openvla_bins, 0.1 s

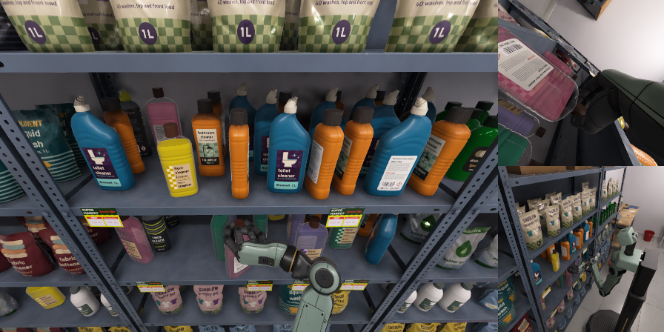R -29 189 616, -42 -51 75, -91 23 -36, 25, tips 22 33 148, 31 77 150, 8 77 149, -13 50 70. Base. Head 0 31. Camera 1512, 0 -85 -52

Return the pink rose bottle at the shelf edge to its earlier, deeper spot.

122 133 120 129 122 124 22 128 128 128 128 128 128 128 128 128 128 128 128 128 128 128 128 128
